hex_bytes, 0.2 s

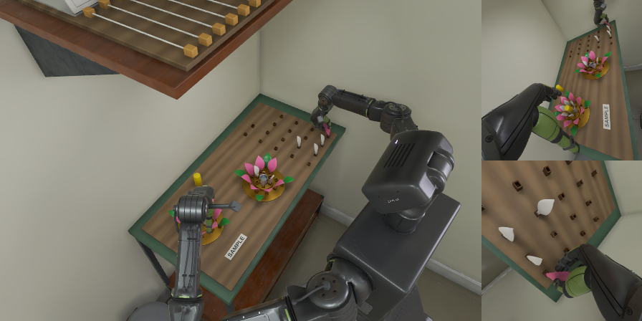R 346 1125 1092, 57 82 -1, -73 51 45, 13, tips 15 32 124, 24 60 126, 6 61 125, -10 40 66, -21 39 60. L -131 882 514, 0 100 0, 2 0 -100, 96, tips 15 12 123, 21 -106 124, 4 -106 125, -13 -107 122, -28 -104 102. Base. Camera 1192, -3 78 63, 100 4 0

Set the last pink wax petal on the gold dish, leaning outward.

80F7FD836800800800F1E8018228008017C68028007D1801800800800800800800800800800800800800000800800800800800800800800800800800800800800800800800800
